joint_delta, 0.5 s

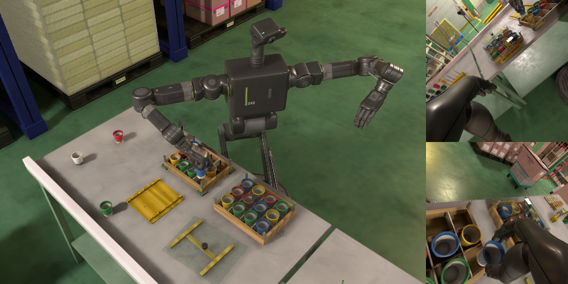R joints 64 89 -60 114 118 -66 -51, 350 -336 972, 0 0 -100, 33 95 0, 41, tips 14 18 125, 24 74 126, 7 74 126, -10 42 60, -21 40 55. L joints -12 92 41 103 123 -87 -40, 351 399 1118, 0 1 -100, -50 87 0, 96, tips 15 12 123, 21 -106 124, 4 -106 125, -13 -107 122, -28 -104 102. Torso joints 283. Base. Camera 1637 -460 2265, -74 11 -66, 17 98 -4

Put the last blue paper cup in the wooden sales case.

R491496494501499506478485t500505500i499497499m499498499r500500500l500500500 B500500500
